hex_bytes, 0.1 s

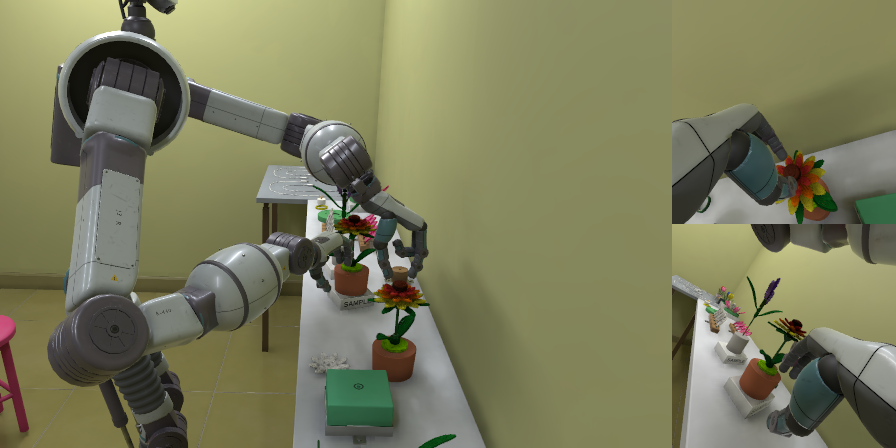R 21 557 1304, 30 84 46, 45 -55 70, 66, tips 21 15 154, 33 101 155, 9 101 155. L 155 452 1084, 3 99 -14, -98 0 -22, 16, tips 21 -31 153, 23 -82 155, 9 -54 93. Camera 692, 1 31 95, 100 -4 0

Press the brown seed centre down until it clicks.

8008008008008007FF71B800800800800800800800800800805809802814779806E6E800800800807811800800800800
